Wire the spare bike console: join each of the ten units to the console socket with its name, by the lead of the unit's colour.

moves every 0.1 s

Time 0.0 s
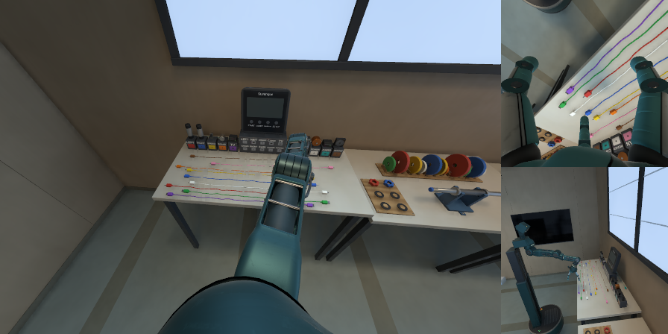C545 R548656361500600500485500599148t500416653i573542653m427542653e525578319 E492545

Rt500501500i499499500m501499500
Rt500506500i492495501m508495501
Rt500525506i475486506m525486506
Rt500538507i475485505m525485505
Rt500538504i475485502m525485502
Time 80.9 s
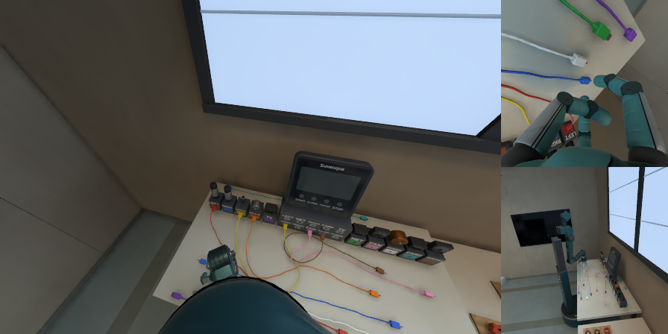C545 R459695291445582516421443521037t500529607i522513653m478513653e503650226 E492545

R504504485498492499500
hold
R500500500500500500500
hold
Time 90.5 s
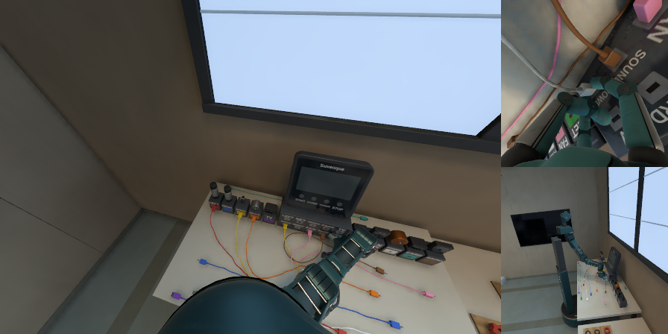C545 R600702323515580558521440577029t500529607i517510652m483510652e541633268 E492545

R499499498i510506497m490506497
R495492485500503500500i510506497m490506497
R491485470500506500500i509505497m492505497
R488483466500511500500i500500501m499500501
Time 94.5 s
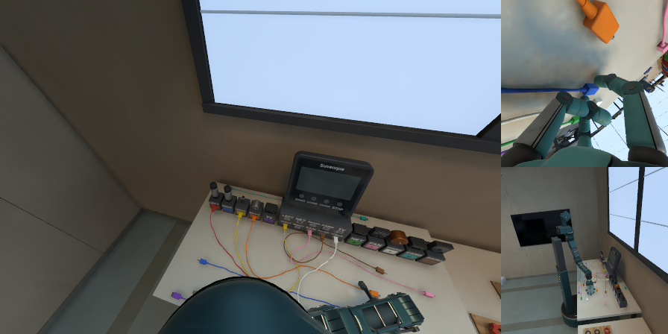C545 R627709253560579484576438479038t500530607i523513652m478513653e543637247 E492545

hold
Ri491495500m509495500
Ri482490494m519489493
Ri479488488m521488488
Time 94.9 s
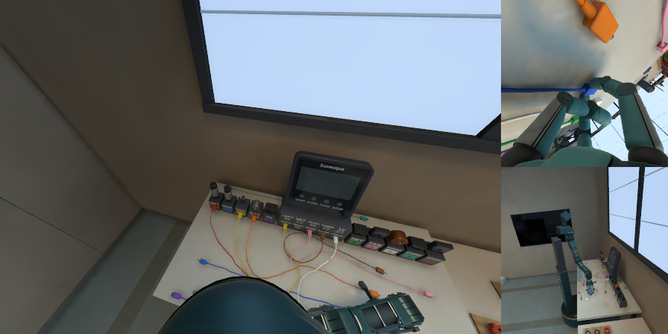C545 R627709253560579484576438479026t500530606i515509651m485509652e543637247 E492545

Ri479488487m521488487
Ri480488486m521488486
Ri480488486
hold
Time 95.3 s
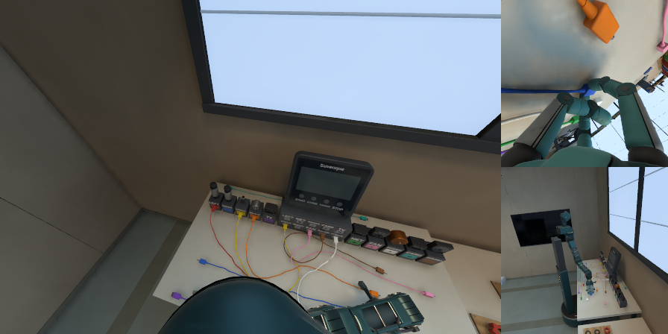C545 R627709253560579484576438479025t500529607i514508650m485508651e543637247 E492545

hold
hold
R498483501500497500500
R494467504500493500500
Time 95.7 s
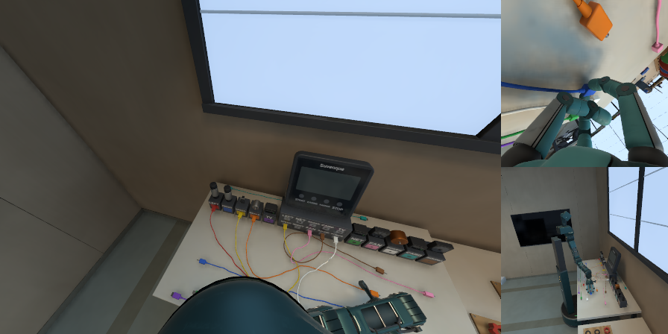C545 R626705253560579486577438482025t500530606i514508650m485508651e541638247 E492545

R484467511500488500500
R473476519500484500500
R467486524500482499500
R466492527500482499500
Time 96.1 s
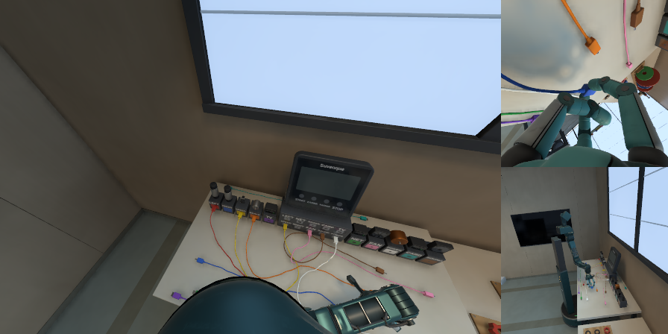C545 R615696262562578501578438500025t500530606i514508650m485508651e531644246 E492545

R465496527501483499500
R465497526501482500500
R465498525500482500500
R464498524500482499500
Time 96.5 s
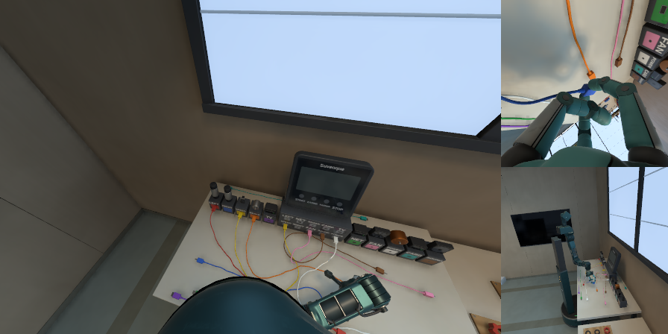C545 R600694274560578517575437520025t500530606i514508650m485508651e518648246 E492545

R463499523500482499500
R463499523500483500500
R464500523501483500500
R464500523501482500500
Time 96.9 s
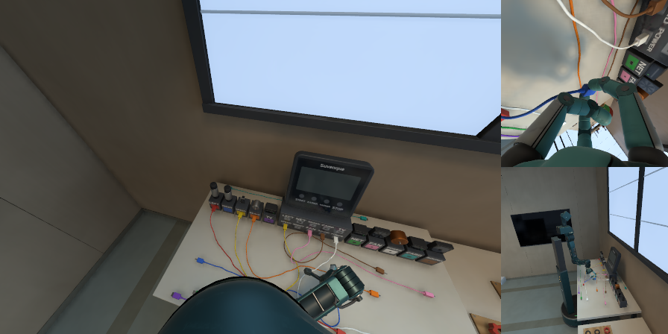C545 R584694284555577533567436539025t500530606i514508650m485508651e507650243 E492545

R465501524500482500500
R466502526500482499500
R468502528501482499500
R469503529501482500500
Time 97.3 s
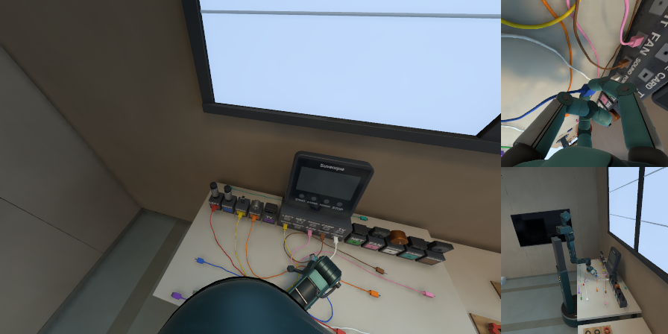C545 R569695296545577546553436555025t500530606i514508650m485508651e500651241 E492545

R471503530500483500500
R472504531500483500500
R474505533501482500500
R476506535501482500500
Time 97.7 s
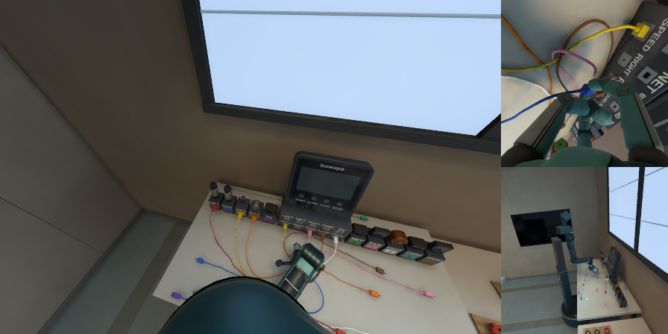C545 R557697310532576556537435567025t500530606i514508650m485508651e500651241 E492545

R483508537500483500500
R491510537500484500500
R499511532501489500500
R503510524501494500500
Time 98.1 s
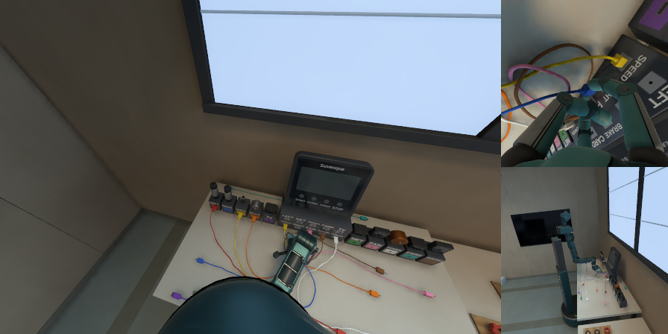C545 R553701325520576562523435572025t500530606i514508650m485508651e505650249 E492545

R503506513500497500500
hold
hold
hold
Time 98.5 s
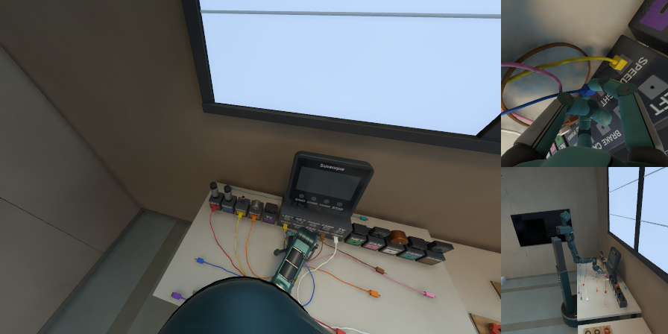C545 R554702327519576562522435573025t500530606i514508650m485508651e507650252 E492545

hold
R501500500
hold
R501500500
R501500500
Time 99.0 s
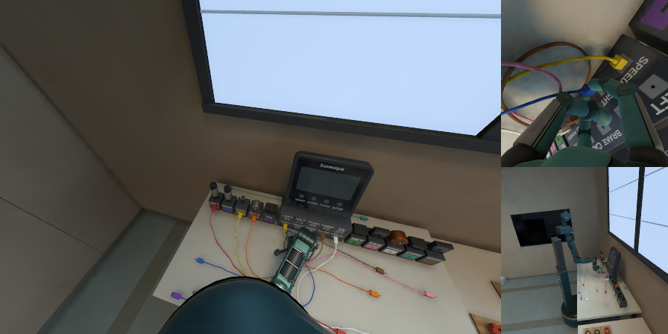C545 R554702327519576562522435573025t500530607i514508650m485508651e507650251 E492545

hold
hold
R501500506500501499500
R502500512500501498500
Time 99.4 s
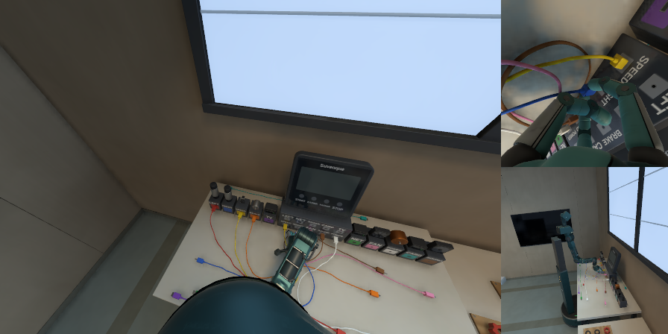C545 R554702328520576562522435573025t500530606i514508650m485508651e507650252 E492545

R504500516
R505500518
R504501516501500503500
R505499515502500506500
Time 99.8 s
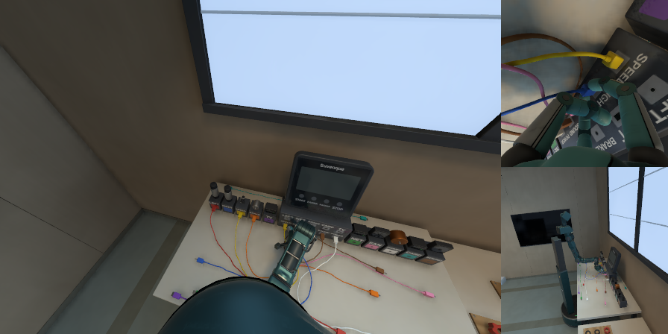C545 R556703334520576561523435573025t500530607i514508649m486508650e510648258 E492545

R504499513501500501500
R504500513500500495500
R504501513499500491500
R504500513499500491500
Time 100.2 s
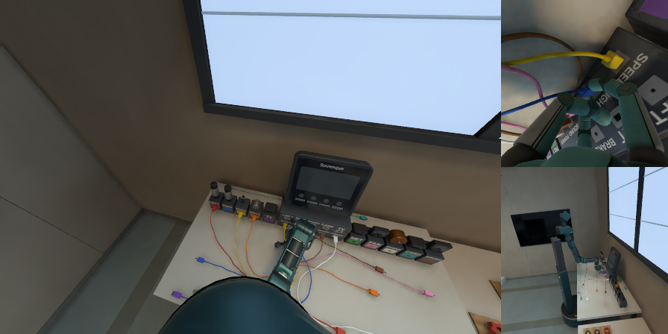C545 R556703335523576560521436574025t500530606i514508649m486508650e510648259 E492545

R504499513501500498500
R505499513503500505500
R505500514503499508500
R505499514503499507500
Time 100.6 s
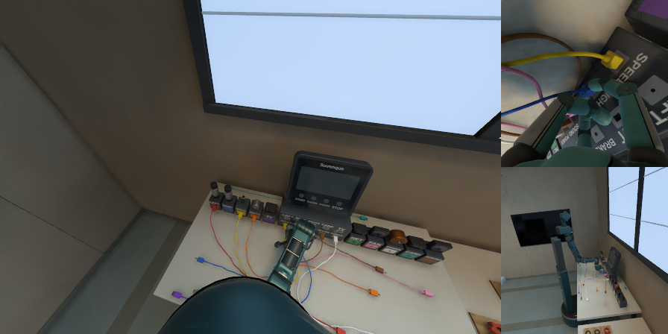C545 R556703336520577561523436573024t500529607i514508649m486508650e511648260 E492545

R505499514502500501500
R504501513499500495500
R502500511498500491500
R502500511499500491500
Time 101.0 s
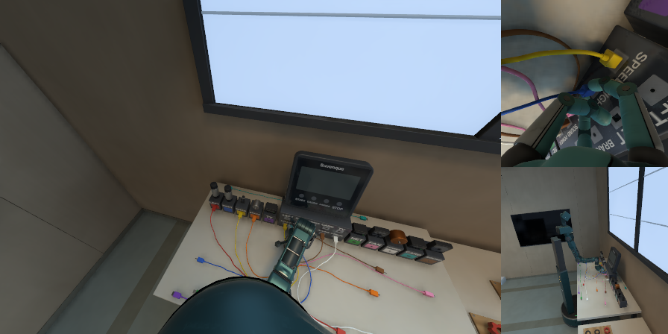C545 R556702336523576560521436574025t500530606i514508649m485508650e511648260 E492545

R502500508501500498500
R502499505502500504500
R501499504502499504500
hold
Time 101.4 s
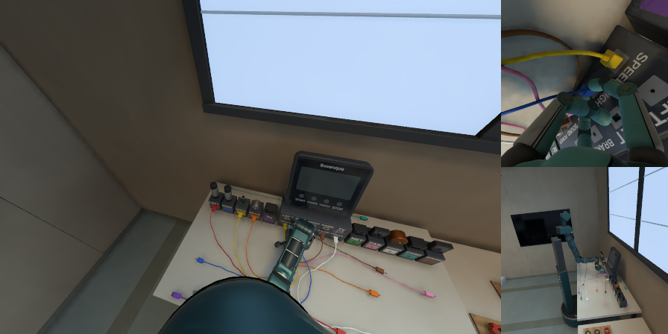C545 R556702335522576561521435573025t500530607i514508649m485508650e510648258 E492545

hold
hold
Ri497498497m504498497
Ri510506498m490506498
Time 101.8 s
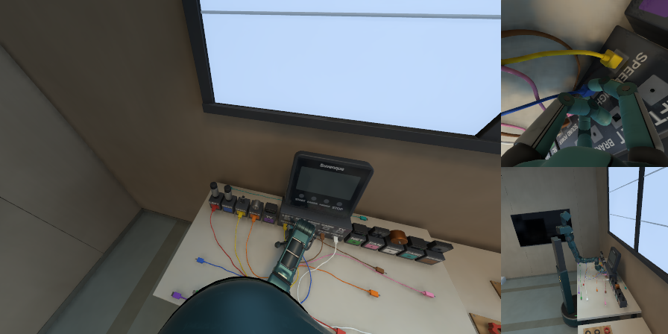C545 R556702335522576561521435573025t500530606i514508649m485509650e510648258 E492545

hold
R501499504i510506497m490506497
Ri507504502m494503501
Ri502501505m500500504
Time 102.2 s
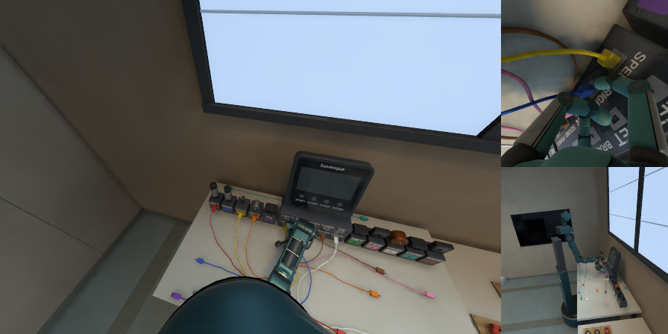C545 R556702336522576562521435573040t500530606i523513646m475514647e510648258 E492545

Ri494497503m508496503
Ri490494502m510494502
Ri492495503m505497502
Ri501500503m499501502
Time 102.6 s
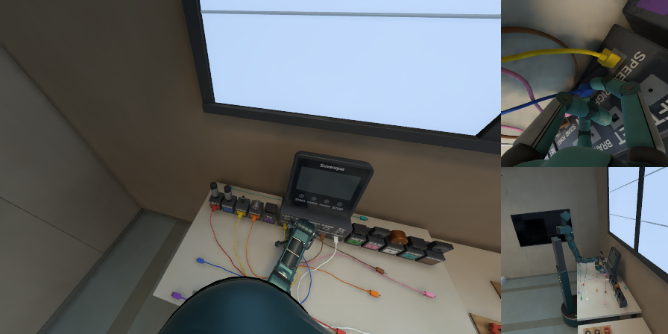C545 R556702336522575562521434573029t500530607i516509650m482510651e510648258 E492545

Ri505503502m496502501
Ri510506500m494503500
R499498498500501500500i513508500m492505500
R496492486500502500500i514508500m497502500
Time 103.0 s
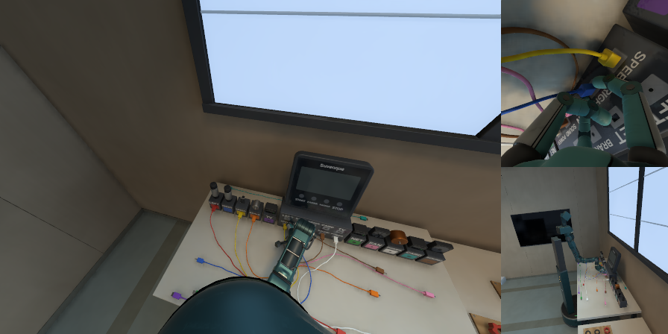C545 R556702336522576562521435572038t500530606i523513651m477513652e510648258 E492545

R491486472500504500500i513507500m501500500
R488483463500509500500i500500501
R487481461501515500500i493496501
R491483461501517500500i490494501
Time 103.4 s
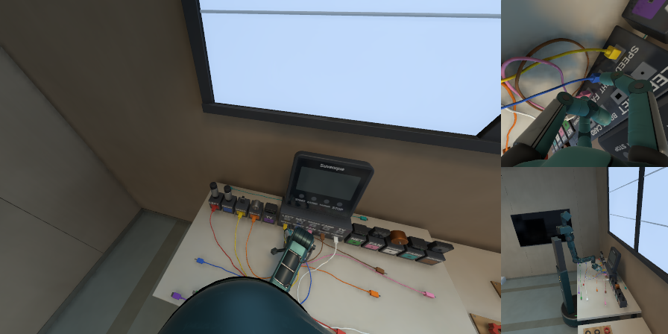C545 R552695321530575559531434569043t500529607i530517652m477513652e502651246 E492545

R496488461500517500500
R503493462500518500500
R508496462501518499500i498499500
R511498462501517499500
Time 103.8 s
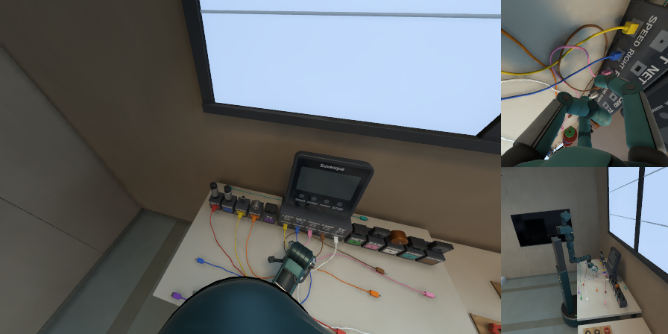C545 R553691304545574550547433558038t500530606i523513653m477513652e495651236 E492545

R513500462500517500500
R514500462500518500500
R514500462500518499500
R515500463501518499500
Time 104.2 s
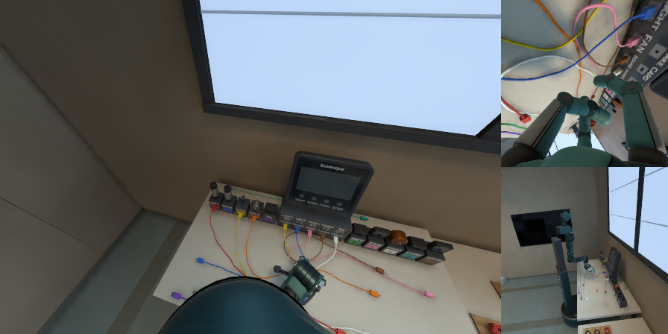C545 R559691287556574537560433543037t500529607i522513653m477513652e489651231 E492545

R515501463501518499500
R514502463500518500500
R514503463500517500500
R515504464500518499500
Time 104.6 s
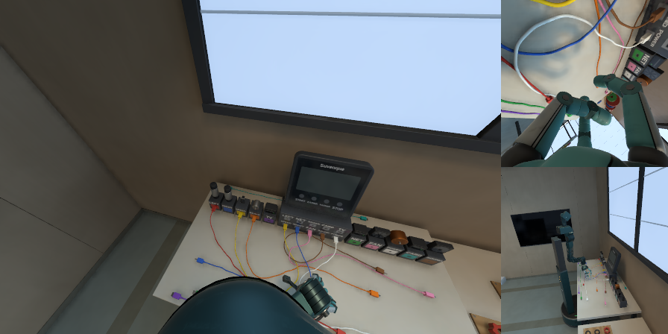C545 R566691271564573522569432525037t500530606i522513653m477513652e484650231 E492545

R515506464500518499500
R515508464500518500500
R515509465500517500500
R514509468500515499500
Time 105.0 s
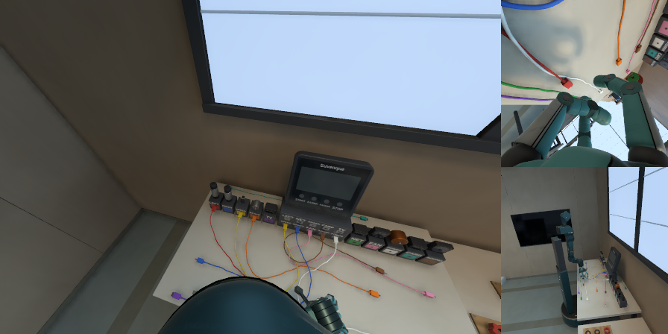C545 R572694254568573505573432506037t500530606i522513653m477513652e483650235 E492545

R512507473500512499500
R507504484500507500500
hold
hold
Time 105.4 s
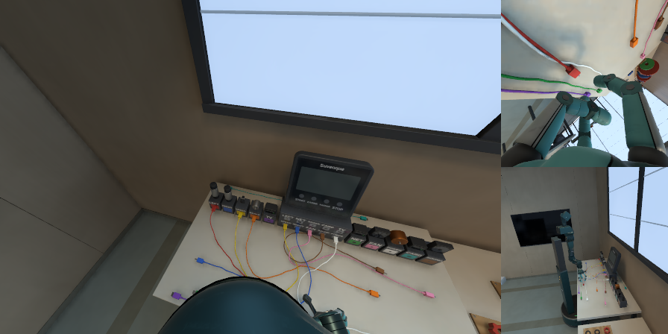C545 R576697247569573498573431497037t500530607i522513653m477513652e484650236 E492545

hold
hold
hold
R499499500
hold
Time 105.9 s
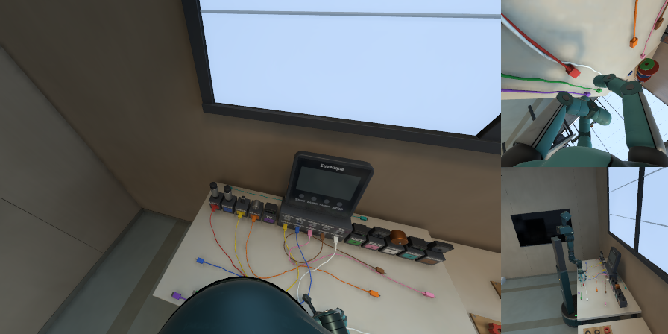C545 R575696247569573497573431497037t500530606i522513653m477513652e484650236 E492545

hold
hold
R505506498498507501500
R511512496496514502500
R513514496496517503500
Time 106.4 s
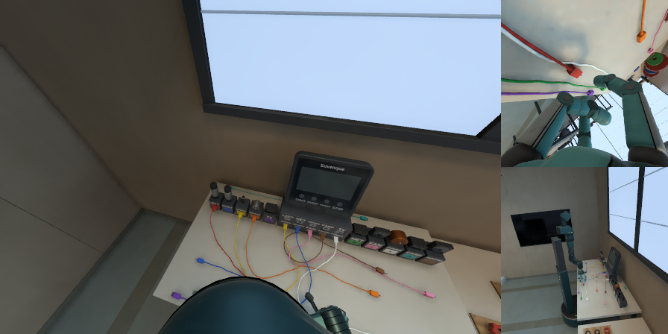C545 R578699246567573489573432492037t500530606i522513653m477513652e488651237 E492545

R513514496496518503500
R511515497495517503500
R509516498496516503500
R505516499497511502500
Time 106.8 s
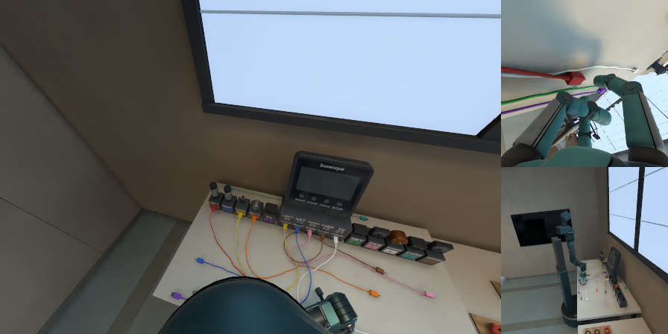C545 R582706244558575467572434478037t500530607i522513653m477513652e498651239 E492545

R501516500499505501500
R495510504
R490503508
R486502510
